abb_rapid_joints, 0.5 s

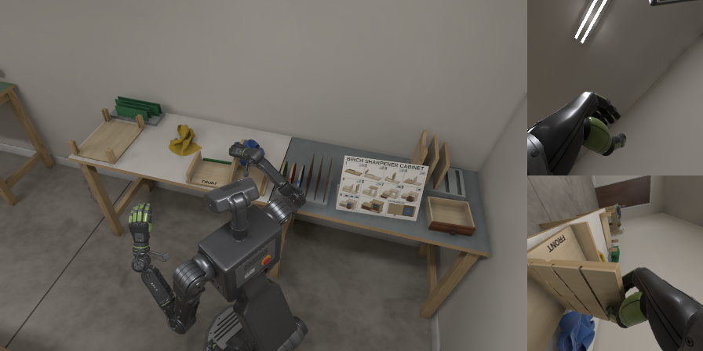R joints 23 47 2 111 -145 66 149, 557 -429 202, 51 -50 -70, 81 54 21, 12, tips 15 32 124, 24 59 125, 6 60 125, -10 43 56, -22 42 51. L joints 2 12 12 130 -43 33 94, 398 171 375, 68 -69 25, 19 -17 -97, 28, tips 15 -25 124, 22 -69 125, 4 -69 125, -13 -69 122, -28 -71 110. Torso joints 460. Base. Camera -598 475 1528, 51 -48 -71, -68 -73 1
T_ROB_R: MoveAbsJ [22.8,47.3,2.4,110.8,-144.8,66.2,149.5], vmax, fine, tool0;
T_ROB_R: g_MoveTo 12.5;
T_ROB_R: Set_thumb [15.3,31.8,124.1];
T_ROB_R: Set_index [24.3,59.1,125.4];
T_ROB_R: Set_middle [5.8,59.5,125.1];
T_ROB_R: Set_ring [-10.1,43.1,55.9];
T_ROB_R: Set_little [-21.8,41.9,50.7];
T_ROB_L: MoveAbsJ [2.0,11.6,12.1,130.1,-43.1,33.4,93.7], vmax, fine, tool0;
T_ROB_L: g_MoveTo 28.4;
T_ROB_L: Set_thumb [15.5,-25.2,124.1];
T_ROB_L: Set_index [21.5,-68.7,125.0];
T_ROB_L: Set_middle [3.6,-68.5,125.3];
T_ROB_L: Set_ring [-12.8,-69.1,121.6];
T_ROB_L: Set_little [-27.8,-71.0,109.6];
Set_torso [459.6];
Set_base [0.0,0.0,0.0];

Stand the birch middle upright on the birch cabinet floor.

T_ROB_R: MoveAbsJ [30.1,47.0,-4.2,108.0,-146.3,72.5,148.4], vmax, fine, tool0;
T_ROB_R: g_MoveTo 0.0;
T_ROB_R: Set_thumb [16.2,55.1,115.7];
T_ROB_R: Set_index [21.4,48.2,121.1];
T_ROB_R: Set_middle [5.5,48.0,119.0];
T_ROB_R: Set_ring [-10.2,43.4,55.7];
T_ROB_R: Set_little [-21.4,41.9,50.7];
T_ROB_L: g_MoveTo 28.3;
T_ROB_L: Set_thumb [15.5,-24.7,123.9];
T_ROB_L: Set_index [21.5,-68.9,125.1];
T_ROB_L: Set_middle [3.6,-68.7,125.3];
T_ROB_L: Set_little [-27.8,-71.1,109.6];
Set_base [0.0,-0.3,0.0];
